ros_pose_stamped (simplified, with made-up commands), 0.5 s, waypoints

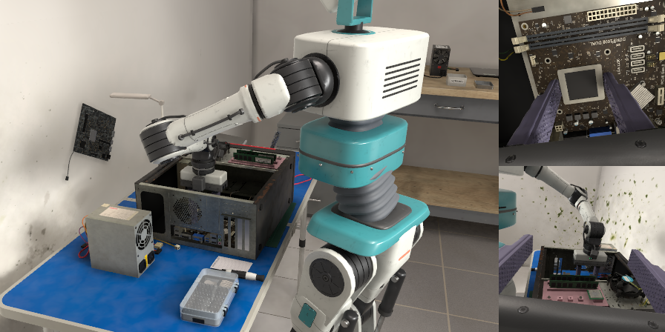R 450 -224 353, -24 97 0, 97 24 0, 128. L 413 175 34, -1 0 -100, -92 -40 0, 58. Base. Camera -555 1032 739, 63 -68 -38, -73 -68 1
right_pose: {position: {x: 0.4503, y: -0.2239, z: 0.3534}, orientation: {x: -0.437, y: -0.556, z: -0.437, w: 0.556}}
right_gripper: {position: 0.1280}
left_pose: {position: {x: 0.4128, y: 0.1747, z: 0.0343}, orientation: {x: 0.836, y: -0.549, z: -0.004, w: 0.000}}
left_gripper: {position: 0.0578}
base: {forward: 0.0000, left: 0.0000, turn_left: 0.000}

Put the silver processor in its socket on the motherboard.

right_pose: {position: {x: 0.4503, y: -0.2240, z: 0.3534}, orientation: {x: -0.437, y: -0.556, z: -0.437, w: 0.556}}
left_pose: {position: {x: 0.4123, y: 0.1710, z: 0.0543}, orientation: {x: 0.836, y: -0.549, z: -0.004, w: 0.001}}
left_gripper: {position: 0.0577}
base: {forward: -0.0001, left: 0.0000, turn_left: 0.000}
